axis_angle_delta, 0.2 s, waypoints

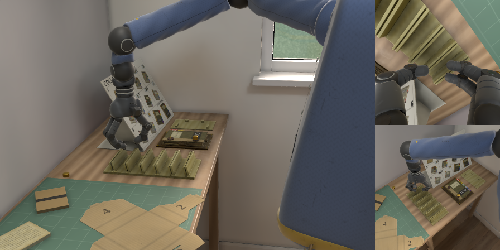R 825 -186 76, -1 -1 -100, 45 89 -1, 34, tips 0 -29 159, 15 28 161, -15 27 161. Base. Camera -86 861 654, 51 -79 -35, -85 -53 -2

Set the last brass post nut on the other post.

position: 3.2 4.4 0.0; rotation: 0.04 -0.06 1.00 10.0; gripper: 3.5; thumb: 0.0 -0.1 0.0; index: 0.0 0.0 0.0; middle: 0.0 0.0 0.0
base: 0.0 0.0 0.0
